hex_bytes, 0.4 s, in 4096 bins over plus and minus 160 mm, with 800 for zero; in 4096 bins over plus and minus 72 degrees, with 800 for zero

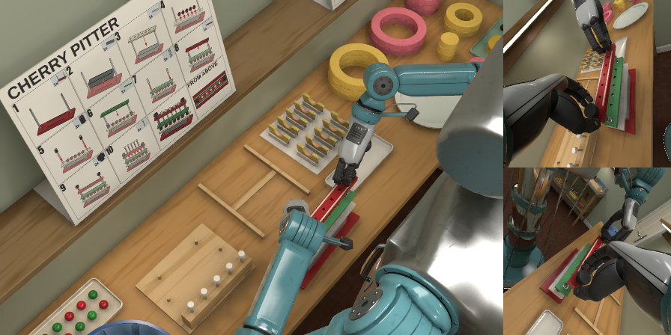R 219 1201 839, 0 100 1, -56 1 -83, 36, tips 15 21 124, 24 72 125, 6 73 126. L 94 1200 676, 1 100 0, 9 -1 -100, 37, tips 15 -21 124, 24 -72 125, 6 -73 125. Base. Camera 1383, 0 82 58, 100 0 0

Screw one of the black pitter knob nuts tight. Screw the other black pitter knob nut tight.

80A80A7FA7F97FB2D59FC8008008008008008008008008007F87FE8067FA8002BE9D8800800800800800800800800800800800800
